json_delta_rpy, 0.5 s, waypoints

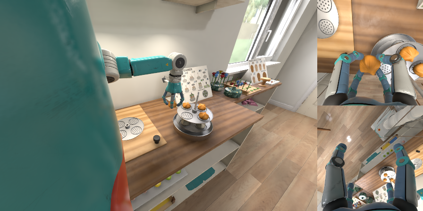R 413 -73 550, 0 0 -100, 0 100 0, 126, tips 0 -73 123, 72 0 123, 0 72 123, -72 0 123. L 431 464 178, 0 1 -100, 68 73 1, 42, tips 0 27 123, 28 0 123, 0 -28 124, -29 0 124. Base. Head 60 32. Camera 121 78 472, 42 74 -53, 87 -50 0

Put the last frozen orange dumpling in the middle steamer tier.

{"right": {"position": {"x": -0.4, "y": -0.3, "z": 0.9}}, "left": {"position": {"x": 60.2, "y": -71.7, "z": -4.0}, "rotation": {"roll": -0.1, "pitch": -0.5, "yaw": 1.6}, "grip": 0.22, "thumb": {"thumb_x": 0.0, "thumb_y": -2.1, "thumb_z": 0.1}, "index": {"index_x": -2.6, "index_y": 0.0, "index_z": -0.1}, "middle": {"middle_x": 0.0, "middle_y": 2.9, "middle_z": -0.6}, "ring": {"ring_x": 3.2, "ring_y": 0.0, "ring_z": -0.7}}, "base": {"forward": -0.8, "left": 0.1, "turn_left": 0.0}, "head": {"pan": -0.1, "tilt": 0.0}}
